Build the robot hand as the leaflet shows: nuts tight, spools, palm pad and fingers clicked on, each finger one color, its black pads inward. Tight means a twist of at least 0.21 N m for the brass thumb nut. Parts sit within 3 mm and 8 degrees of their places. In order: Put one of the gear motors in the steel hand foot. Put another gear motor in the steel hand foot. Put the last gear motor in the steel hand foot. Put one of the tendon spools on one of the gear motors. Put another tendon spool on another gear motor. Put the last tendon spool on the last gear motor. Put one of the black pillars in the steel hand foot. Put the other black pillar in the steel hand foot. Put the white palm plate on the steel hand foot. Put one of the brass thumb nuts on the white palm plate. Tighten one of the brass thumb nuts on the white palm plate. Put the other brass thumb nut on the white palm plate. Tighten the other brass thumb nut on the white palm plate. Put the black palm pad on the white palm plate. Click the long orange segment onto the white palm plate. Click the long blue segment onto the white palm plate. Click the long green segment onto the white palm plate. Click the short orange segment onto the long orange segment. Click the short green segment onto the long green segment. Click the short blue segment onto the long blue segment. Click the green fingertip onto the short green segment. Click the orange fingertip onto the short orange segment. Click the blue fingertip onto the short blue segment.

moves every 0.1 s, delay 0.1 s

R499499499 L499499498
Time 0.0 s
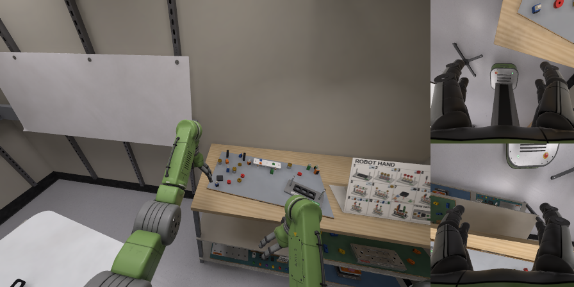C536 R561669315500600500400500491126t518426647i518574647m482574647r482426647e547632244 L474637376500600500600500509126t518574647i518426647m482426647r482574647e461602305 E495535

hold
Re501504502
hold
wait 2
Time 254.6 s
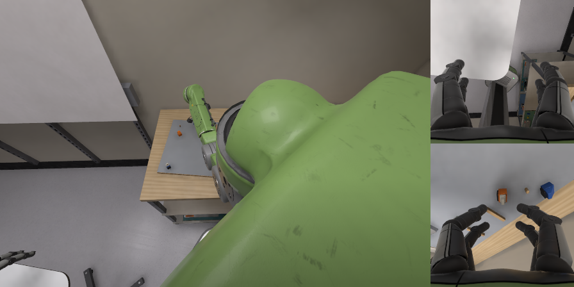C555 R487674408520597516438500578050t518467647i518533647m482533646r482467646e500625325 L354645232500600500504500600126t518574647i518426647m482426647r482574647e423609209 E444555

hold
R500512499t500503499i500497499m500498500r500502500
R500524498500499500500t500509499i500491499m500492500r500508500
R500524498t500512500i500488500m500488500r500512500
R500516499t500511500i500489500m500488500r500512500
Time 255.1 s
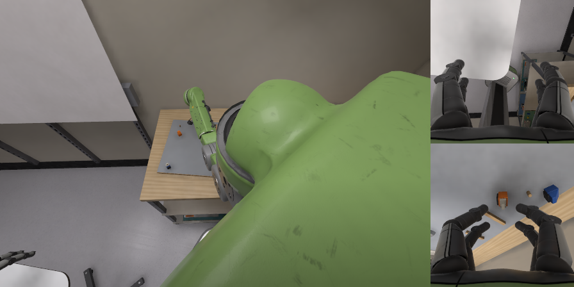C555 R486681408520597516437500578039t518473646i518528646m482529646r482471646e500626325 L354645232500600500504500600126t518574647i518426647m482426647r482574647e423609209 E444555

R500509499t500511500i500489500m500488500r500511500
R501503499i500492500r500508500
Rt500504499i500493498m500493498r500506498
Rt500509496i500485494m500487494r500513494
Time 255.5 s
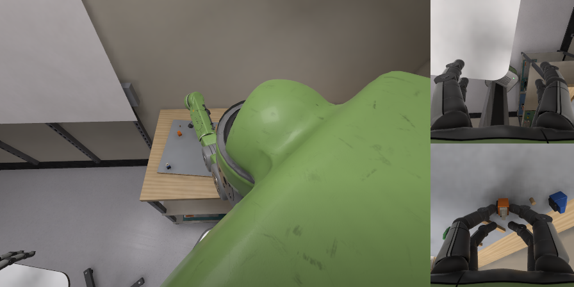C555 R486685408520597516437500578018t518484647i518518647m482516646r482484646e500627325 L354645232500600500504500600126t518574647i518426647m482426647r482574647e423609209 E444555

Rt500515493i500476489m500480490r500520490
Rt500516493
Rt500517493i500476490m500488495r500512495
hold
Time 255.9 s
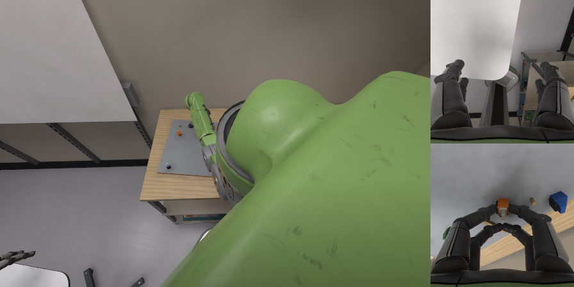C555 R486685408520597516437500578016t518484646i518516646m482505641r482494641e500627325 L354645232500600500504500600126t518574647i518426647m482426647r482574647e423609209 E444555

hold
R500498498i500476489
hold
hold
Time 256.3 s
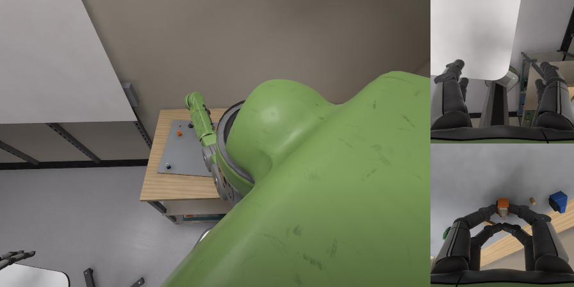C555 R486685408520597517437500578016t518485646i518516646m482505642r482494642e500627324 L354645232500600500504500600126t518574647i518426647m482426647r482574647e423609209 E444555

hold
R501489499
R502479499
R508475498500499500500
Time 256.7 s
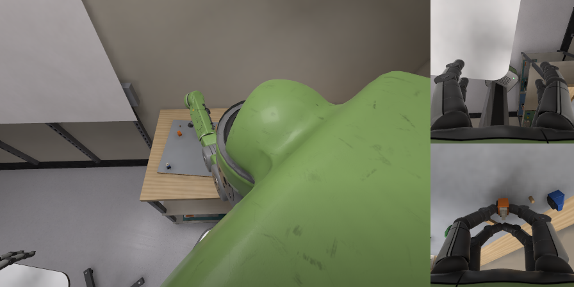C555 R487680408520597517437500577016t518485646i518516646m482505642r482494642e500626324 L354645232500600500504500600126t518574647i518426647m482426647r482574647e423609209 E444555

R517475495500497500500
R532475488500494500500
R547475479500491499500
R557475471499489499500
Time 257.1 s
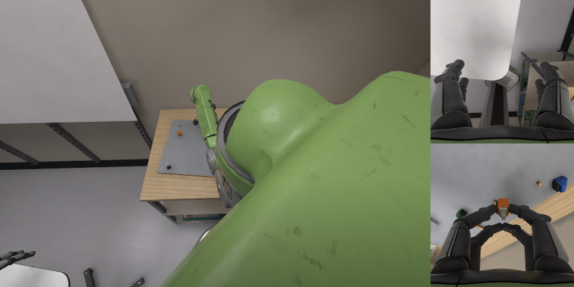C555 R499670403518596519430499572016t518485646i518516646m482505642r482494642e507628318 L354645232500600500504500600126t518574647i518426647m482426647r482574647e423609209 E444555

R560475466499489499500
R562476463499489499500
R562476461499489499500
R562476458499489499500
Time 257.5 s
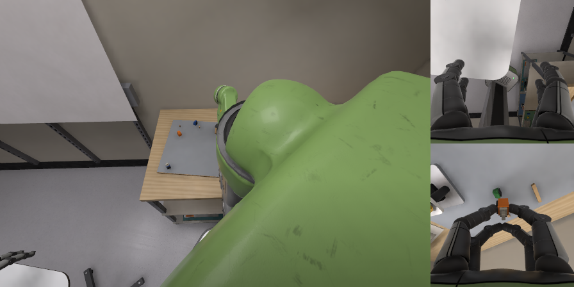C555 R521661390515596522420499560016t518485646i518516646m482505642r482494642e514630308 L354645232500600500504500600126t518574647i518426647m482426647r482574647e422609210 E444555

R562476455499490499500
R559476453499490499500
R553476454499490499500
R538481462499493499500
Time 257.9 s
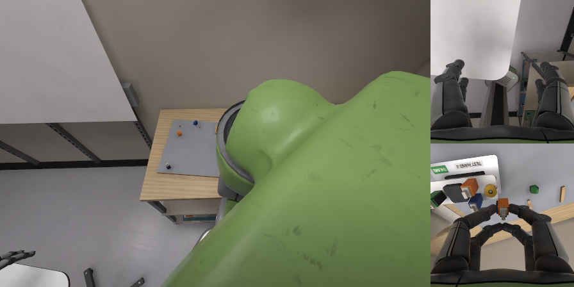C555 R549649369511596524411499545016t518485646i518516646m482505642r482494642e520628291 L353645232500600500504500600126t518574647i518426647m482426647r482574647e422609210 E444555

R523488472498496499500
R511495485498498499500
R504499495499499500500
hold
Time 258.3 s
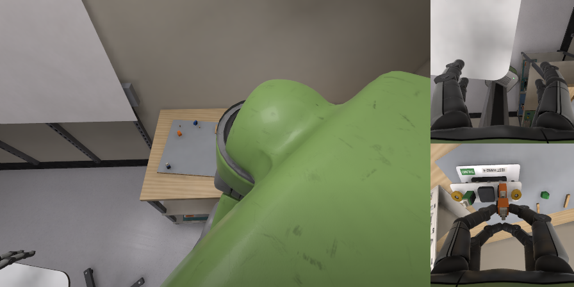C555 R555646362511596524409500541016t518485646i518516646m482505642r482494642e520625288 L353645232500600500504500600126t518574647i518426647m482426647r482574647e422609210 E444555

hold
hold
hold
hold
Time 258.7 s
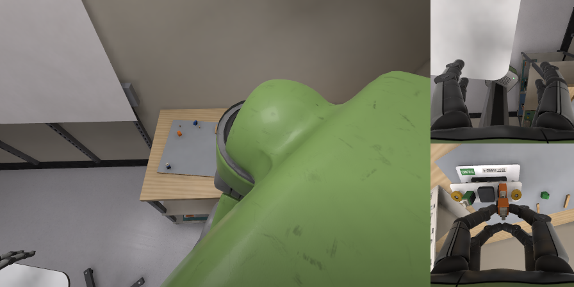C555 R555646362511597524409500541016t518485646i518516646m482505642r482494642e520625288 L353645232500600500504500600126t518574647i518426647m482426647r482574647e422609210 E444555

R501500499
hold
R501500499
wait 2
R501506499500501500500e498499496
